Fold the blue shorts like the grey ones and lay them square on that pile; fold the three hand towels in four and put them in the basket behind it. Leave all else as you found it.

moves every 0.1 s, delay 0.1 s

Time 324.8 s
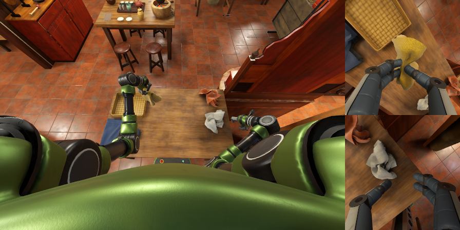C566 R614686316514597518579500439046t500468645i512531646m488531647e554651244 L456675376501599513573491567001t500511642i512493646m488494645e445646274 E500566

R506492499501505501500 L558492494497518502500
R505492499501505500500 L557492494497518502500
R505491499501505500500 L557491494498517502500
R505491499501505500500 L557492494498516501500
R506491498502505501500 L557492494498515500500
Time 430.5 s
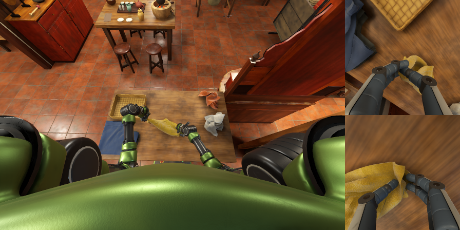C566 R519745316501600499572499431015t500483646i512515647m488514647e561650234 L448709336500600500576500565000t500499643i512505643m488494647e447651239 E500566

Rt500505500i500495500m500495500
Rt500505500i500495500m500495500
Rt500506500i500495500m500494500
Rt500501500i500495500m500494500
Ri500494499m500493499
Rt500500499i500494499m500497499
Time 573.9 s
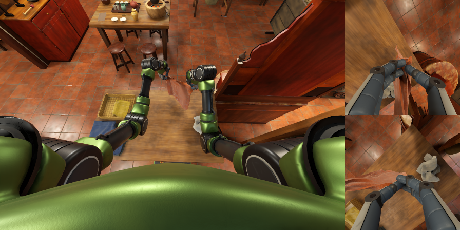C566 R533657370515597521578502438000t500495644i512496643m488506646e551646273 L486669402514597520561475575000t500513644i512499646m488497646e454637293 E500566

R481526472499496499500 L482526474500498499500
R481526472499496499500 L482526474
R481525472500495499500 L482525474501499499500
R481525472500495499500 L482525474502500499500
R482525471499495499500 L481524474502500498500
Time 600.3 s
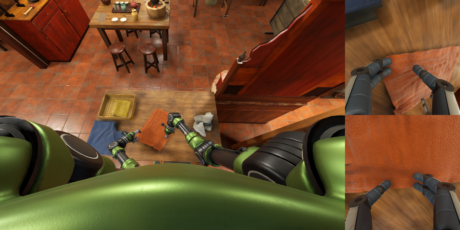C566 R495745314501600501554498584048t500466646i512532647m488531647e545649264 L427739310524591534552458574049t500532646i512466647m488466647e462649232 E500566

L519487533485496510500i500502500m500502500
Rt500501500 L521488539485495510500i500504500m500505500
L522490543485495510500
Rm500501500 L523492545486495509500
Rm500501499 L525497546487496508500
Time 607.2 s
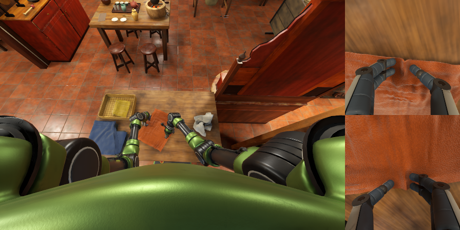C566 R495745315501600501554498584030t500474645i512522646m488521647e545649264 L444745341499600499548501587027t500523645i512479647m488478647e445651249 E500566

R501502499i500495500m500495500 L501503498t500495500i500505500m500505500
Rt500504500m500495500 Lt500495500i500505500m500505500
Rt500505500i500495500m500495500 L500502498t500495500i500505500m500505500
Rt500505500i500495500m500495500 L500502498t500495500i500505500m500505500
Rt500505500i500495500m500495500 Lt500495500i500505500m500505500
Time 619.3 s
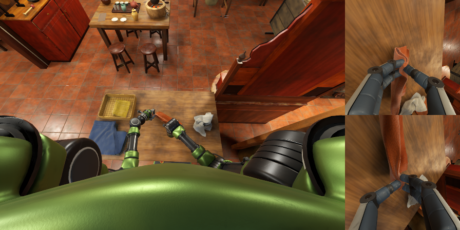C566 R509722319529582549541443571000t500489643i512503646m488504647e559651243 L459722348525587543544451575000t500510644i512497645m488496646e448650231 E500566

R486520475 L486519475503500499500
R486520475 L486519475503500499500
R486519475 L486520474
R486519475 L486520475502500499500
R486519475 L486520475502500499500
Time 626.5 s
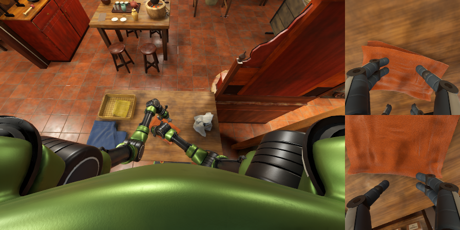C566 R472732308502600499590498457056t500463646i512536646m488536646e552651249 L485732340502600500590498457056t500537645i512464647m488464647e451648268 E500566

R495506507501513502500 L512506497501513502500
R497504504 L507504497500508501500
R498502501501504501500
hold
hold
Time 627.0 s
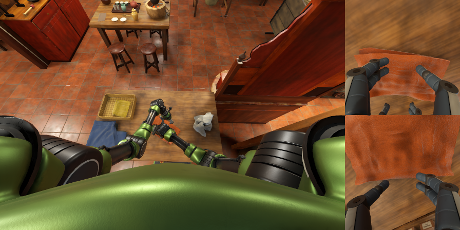C566 R471733310500600500584500446056t500463646i512536646m488536646e550651250 L488733339500600500584500446056t500537645i512464647m488464647e453647270 E500566

hold
R501504500 L500505499
R502509501501499498500 L500510498500499501500
R503513502501498498500 L500514498500499502500
R503515502502498497500 L501515498499498503500
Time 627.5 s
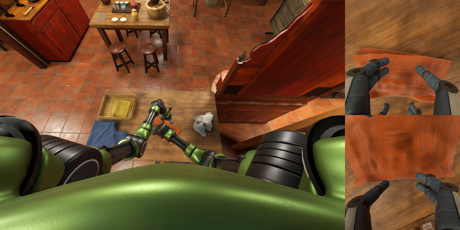C566 R471735311501600501585500447056t500463646i512536646m488536646e550651250 L488735339500600500585500447056t500537645i512464647m488464647e453647271 E500566

R503515502502498498500 L501515498
R503515502502498498500 L501514498499498502500
L500510498
R501505500
L500501499
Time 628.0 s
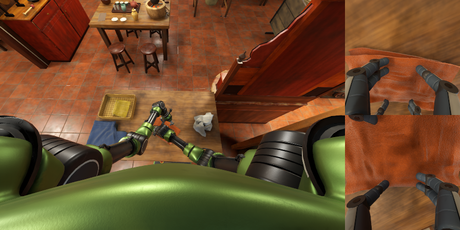C566 R472741312503600503586498449056t500463646i512536646m488536646e548651252 L488741339497600498586502449056t500537645i512464647m488464647e454646274 E500566

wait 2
L500500499
R501502499 L500501499
R500503499 L501503500
R500505500 L501504499
R500504500 L501504499
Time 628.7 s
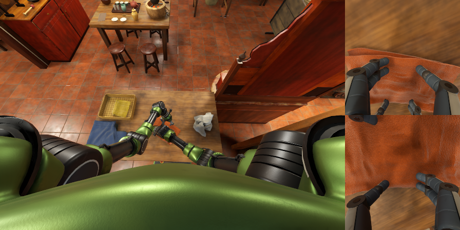C566 R472742312504600503586498449056t500463646i512536646m488536646e547650252 L488742339497600498586502449056t500537645i512464647m488464647e455646275 E500566

R500505499 L500504499
R500505499 L500505499
R500505499500500499500 L500505499
R501505499 L500505499
R500499499500500500500 L500499499
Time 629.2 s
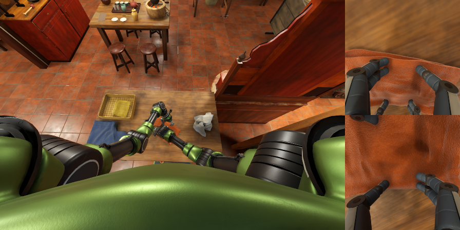C566 R472744312504600503586498449056t500463645i512536646m488536646e546650253 L488744339497600498586502449056t500537645i512464647m488464647e455645276 E500566

hold
Li500501500
hold
hold
hold
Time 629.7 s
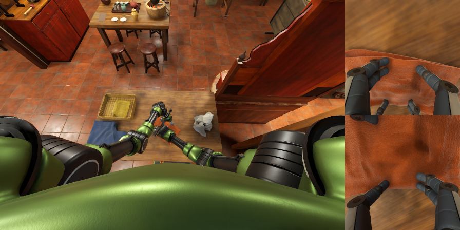C566 R472744312504600503586498449056t500463645i512536646m488536646e546650253 L488744339497600498586502449056t500537645i512464647m488464647e455645276 E500566

hold
R501501499 L500501499
R501502499500500499500
L500502499
hold
R501502499
Lt500499501
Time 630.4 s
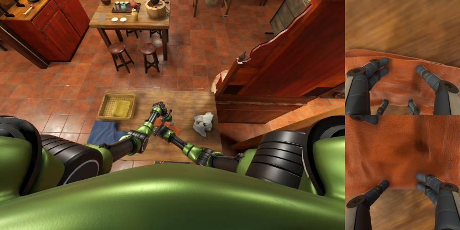C566 R472744312504600503586498449056t500463645i512536646m488536646e546650253 L489744339497600499586502449056t500537645i512464647m488464647e455645277 E500566

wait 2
Rt500505500i500495500m500495500 Lt500494500i500505500m500505500
R501502499 L500502499
Lm500505500
Rt500505500i500495500m500495500 Lt500494500i500505500m500505500
Rt500505500i500495500m500495500 Lt500494500i500505500m500505500
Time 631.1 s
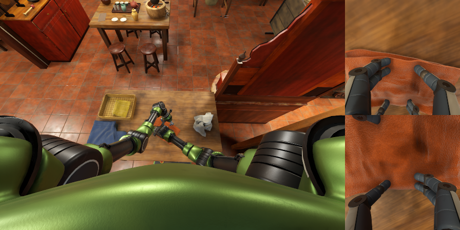C566 R472744312504600503586498449048t500467645i512532646m488532646e546650253 L489744339497600498586501449048t500533646i512468647m488468647e455645277 E500566

R501503499t500505500 Li500505500m500505500
Rt500505500i500495500m500495500 Lt500494500i500505500m500505500
R501502499t500505500i500495500m500495500 Lt500494500i500505500m500505500
Rt500505500 Lt500494500i500505500m500505500
Rt500505500i500495500m500495500 Lt500494500i500505500m500505500
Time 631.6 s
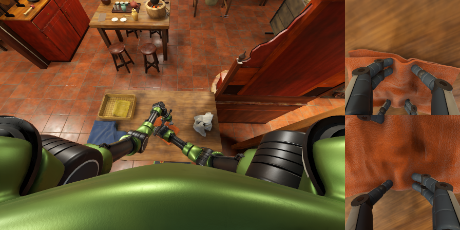C566 R472744312504600503586498449037t500472645i512526646m488526646e546650254 L489744339497600499586502449035t500526646i512473647m488474647e455645277 E500566

Rt500505500i500495500m500495500 Lt500494500i500505500m500505500
Rt500505500 Lt500494500i500505500m500505500
R501503499t500505500i500495500m500495500 Lt500494500i500505500m500505500
Rt500505500i500495500m500496500 Lt500493500i500505500m500506500
R501502499t500505500m500496500 Li500505500m500506500
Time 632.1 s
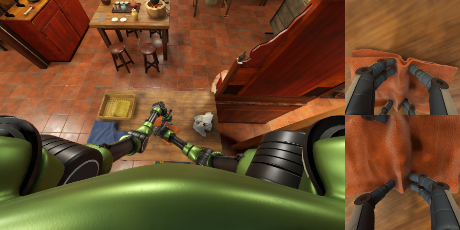C566 R472744312504600503586498449026t500478645i512521646m488521646e546650254 L489744339497600499586502449024t500520646i512479647m488480647e455645277 E500566

Rt500505500i500495500m500496500 Lt500493500i500505500m500506500
Rt500505500i500495500m500496500 Lt500493500i500505500m500506500
Rt500505500i500495500m500496500 Lt500493499i500506499m500506499
Rt500505500i500495500m500495500 Lt500499499i500506500m500507499
R501503498t500505500i500494500m500495500 Li500506500m500507499
Rt500501500m500495500 L499501499m500507499
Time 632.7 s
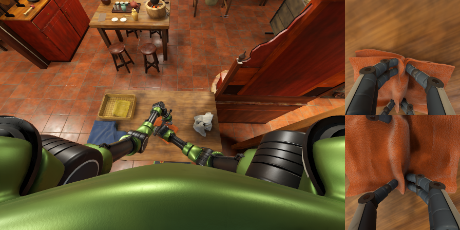C566 R472744313504600503586498449017t500482646i512516647m488517647e546650254 L489744339497600499586502449013t500514646i512484647m488484647e455645277 E500566

R501503498i500493500m500494500 L500501498i500507499m500502499
R501502498t500500499i500493499m500494499 L500502498i500507499
Ri500492499m500493499 Li500507499
Ri500492498m500493499 Li500504499
Rt500501500i500492499 Lt500489496i500509496m500510497
Rt500501500i500497499m500494500 Lt500477488i500519491m500519492
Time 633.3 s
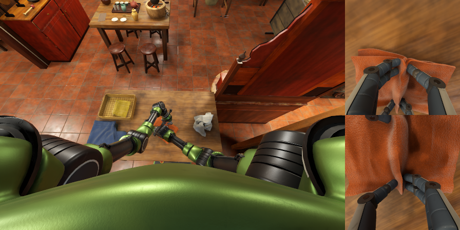C566 R472744312504600503586498449012t500481646i512510648m488512647e546650253 L488744339497600499586502449011t500516646i512488647m488486647e455645277 E500566

Rm500493499 Lt500467479i500527485m500527486
R500502499i500496499m500498499 Lt500469481
Rt500512495i500488495m500490495 Lm500525487
Rt500524488i500479490m500481490 Li500525487
R500501499t500534481i500471484m500473485 L500502499
R500501499
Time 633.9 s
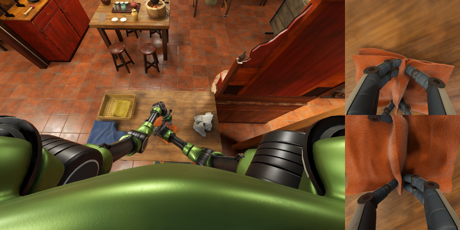C566 R472744312504600503586498449006t500484644i512507646m488507646e546650253 L488744339497600499586502449005t500512644i512490646m488489646e455645277 E500566

Ri500474485
R500502498t500530483
hold
R500503499
hold
R500502499
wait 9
R500503498
R500502498
hold
hold
hold
hold
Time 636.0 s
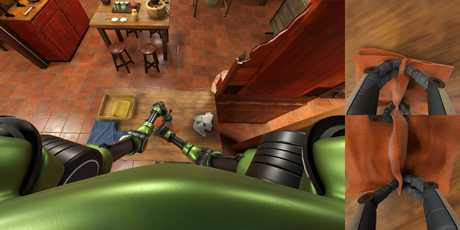C566 R472744312504600503586498449004t500485644i512506646m488506645e546650253 L488744339497600499586502449005t500512644i512490646m488489646e455645277 E500566

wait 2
R500495498500500501500 L500493499499500500500
R501485498 L500484499
R502472499501499501500 L500470500499499499500
R503460501501498501500 L501459503499498499500
R507454505501497501500 L504453507499497498500
R511453508500495500500 L506453511499495498500
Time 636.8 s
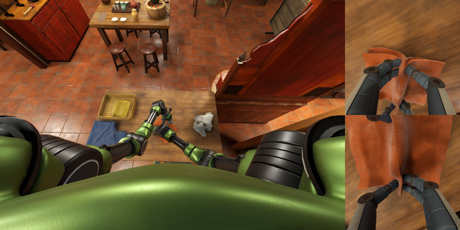C566 R473735312503600504587499450004t500485644i512506646m488506645e551651249 L489734339498600497586501450005t500512643i512490646m488489646e453647272 E500566

R515454513499494499500 L509455517499493497500
R518457516499492497500 L511457521499492497500
R520460521499492497500 L512460525499492497500
R523464524499492497500 L514463528500492497500
R526469528499491497500 L516469531500491497500
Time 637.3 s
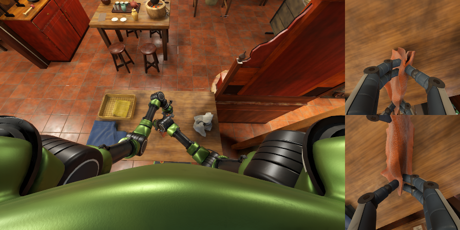C566 R480717319505600503591497458004t500485644i512506646m488506645e553651248 L492717347502600496591497458005t500512643i512490646m488489646e454646275 E500566

R528475530500490497500 L518474535500490497500
R530480533500489497500 L519480537500488498500
R531484535500488498500 L519484538500488498500
R532487536500488498500 L520487538500488498500
R532489536500488498500 L520489539501488498500
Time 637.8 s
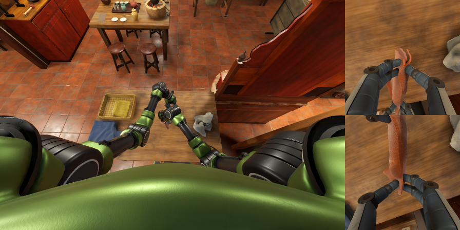C566 R490708331508600503595494470004t500485644i512506646m488505645e551651252 L499708361505600496595494471005t500512643i512490646m488489646e457641285 E500566

R531491536500488498500 L520490539501488498500
R531491536500489498500 L520490539501488498500
R531491536499489498500 L520490539501488498500
R531491535499489498500 L519491538501489498500
R527492531500490498500 L516492533501490498500
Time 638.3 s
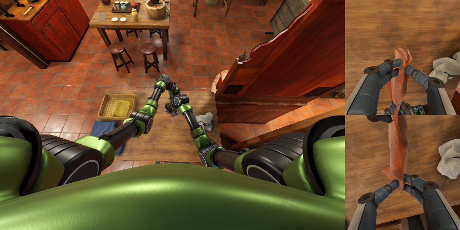C566 R503704346509599504599491486003t500485643i512506646m488505645e549649261 L507704377508600498599491487005t500512643i512491646m488489646e462632299 E500566

R521494524500493499500 L512493526501493499500
R512496514500495499500 L507495515501495499500
hold
R501498500
hold
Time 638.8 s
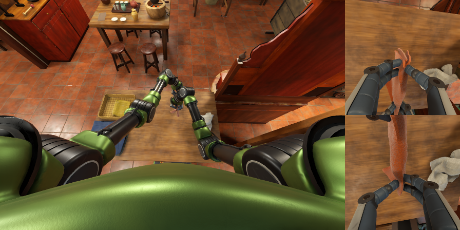C566 R511702355510599504599490496003t500485643i512506646m488505645e548647269 L512702387510599499599490496005t500512643i512491646m488489646e465623308 E500566

hold
hold
hold
hold
L500499499
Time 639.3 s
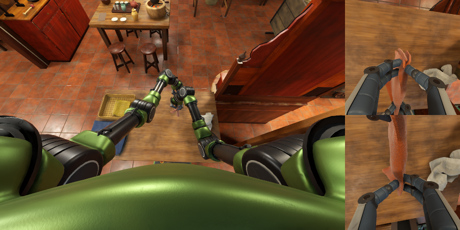C566 R511702355511599504599490496003t500485643i512506646m488505645e548647269 L512702387510599500599490496005t500512643i512491646m488489646e465623308 E500566

hold
hold
hold
hold
hold
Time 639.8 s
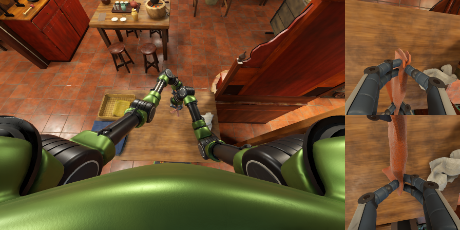C566 R511702355511599504599490496003t500485643i512506646m488505645e548647269 L512702387510599500599490496005t500512643i512491646m488489646e465623308 E500566

hold
hold
hold
hold
hold
B500505500
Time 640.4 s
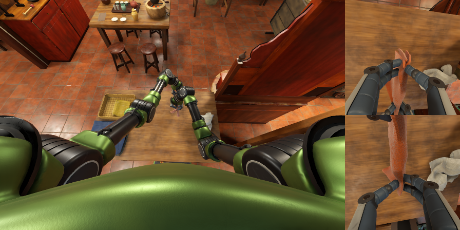C566 R511702355511599504599490496003t500485643i512506646m488505645e548647269 L512702387510599500599490496005t500512643i512491646m488489646e465623308 E500566

B500513500
B500525500
B500535500
B500545500
B500553500
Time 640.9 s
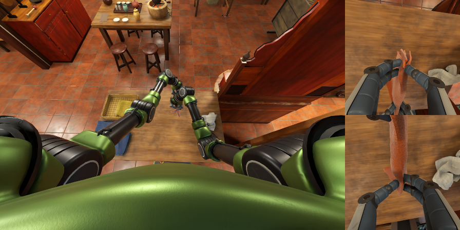C566 R509702355510599504599490496003t500485643i512506646m488505645e548647269 L510702387510600500599490496005t500512643i512491646m488489646e465623308 E500566

B500560500
B500564500
B500566500
B500567500
B500566500
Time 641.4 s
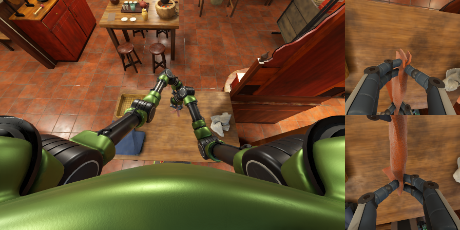C566 R511702355511599504599490496003t500485643i512506646m488505645e552647269 L512702387510599500599490496005t500512643i512491646m488489646e469623308 E500566

B500563500
B500559500
B500553500
B500545500
B500536500
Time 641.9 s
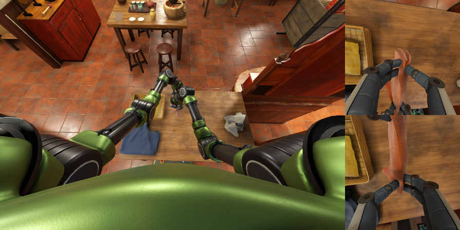C566 R512702355511599504599489496003t500485643i512506646m488505645e550647269 L513702387511599500599489496005t500512643i512491646m488489646e467623308 E500566

B500526500
B500515500
hold
hold
hold
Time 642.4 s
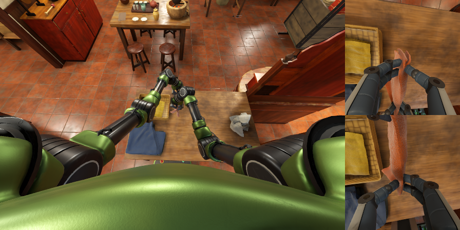C566 R512702355511599504599489496003t500485643i512506646m488505645e549648269 L513702387511599500599489496005t500512643i512491646m488489646e466623308 E500566

hold
hold
hold
hold
hold
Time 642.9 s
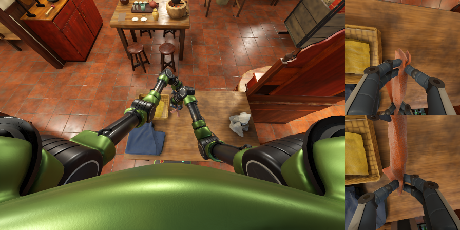C566 R511702355511599504599490496003t500485643i512506646m488505645e548647269 L512702387510599500599490496005t500512643i512491646m488489646e465623308 E500566

hold
hold
R500499499500500500500
hold
L499498498
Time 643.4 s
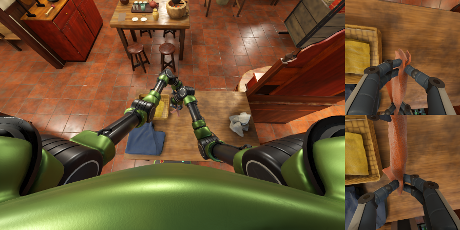C566 R511702355511599504599490496003t500485643i512506646m488505645e548647269 L512702387510599500599490496005t500512643i512491646m488489646e465623308 E500566

Re500504502 Le499504501
Re500507502 Le499509499
R500498498e500511502 Le499513499
Re500513503 L500498499e499515499
R500498499e499515503 Le499517499
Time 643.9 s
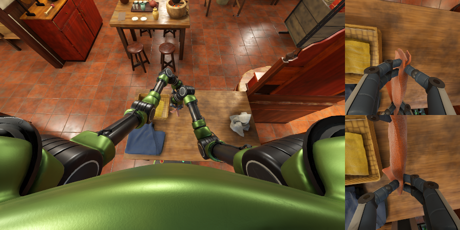C566 R511700355511599504599489496003t500485643i512506646m488505645e548647269 L512699387510599500599489496005t500512643i512491646m488489646e465623307 E500566

Re499517504 Le499520498
Re499519504 Le499522498
Re499521505 Le499524498
Re499523505 Le499526499
Re498524506 Le500527500
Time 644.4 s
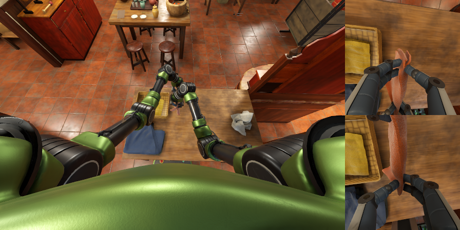C566 R511692355511599504599490496003t500485643i512506646m488505645e548646270 L512691387510599500599490496005t500512643i512491646m488489646e464625306 E500566

Re498525507 Le500527500
Re498525508 Le500526501
Re498524508 Le500526502
Re498524509 Le500525502
Re497524509 Le501524503
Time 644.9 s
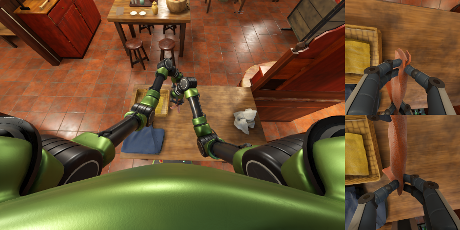C566 R511681355511599504599490496003t500485643i512506646m488505645e547645272 L512680387511599500599489496005t500512643i512491646m488489646e464625305 E500566

Re497524510 Le501524504
Re497524510 Le501524504
Re497524511 Le501523505
Re497523511 Le501523505
Re497523512 Le501522506
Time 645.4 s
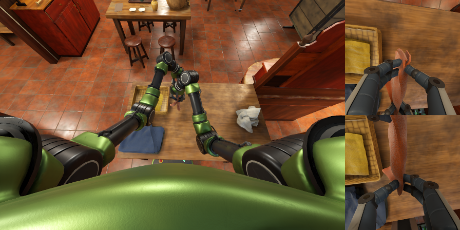C566 R511669356511599505599490496003t500485643i512506646m488505645e546644275 L512669387510599500599490496005t500512643i512491646m488489646e464625305 E500566

Re497523512 Le501522506
Re496522513 Le502521506
Re497521512 Le502520506
Re497518511 L500500499e501517506
Re497514510 Le501513506
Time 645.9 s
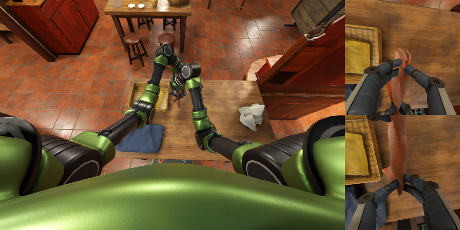C566 R511657355511599504599490496003t500485643i512506646m488505645e545643281 L512657387510599500599490496005t500512643i512491646m488489646e465624307 E500566

R500500499e498511508 Le501510505
Re498509506 Le501508504
hold
R500500498
Re500503502 Le500501502
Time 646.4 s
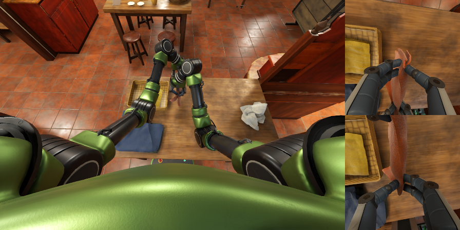C566 R511653356511599504599489496003t500485643i512506646m488505645e544642283 L512652387510599500599490496005t500512643i512491646m488489646e465623308 E500566

hold
hold
hold
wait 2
R499504500500500498500 L498505500500499498500
R497509502500500495500 L497510502500499495500
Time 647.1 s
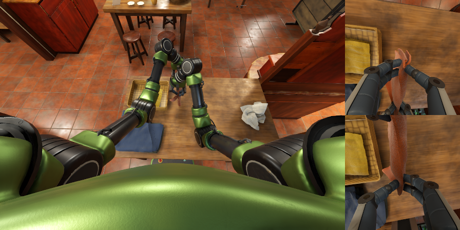C566 R511652355511599504599489496003t500485643i512506646m488505645e544642283 L512652387510599500599490496005t500512643i512491646m488489646e465623308 E500566

R495515505500499492500 L495517505500499492500
R491519506500499490500 L492521507500499489500
R485518507500500490500 L485519508500499489500
R479514506500500492500 L479515507500499491500
R474507504500500494500 L474508505500500494500
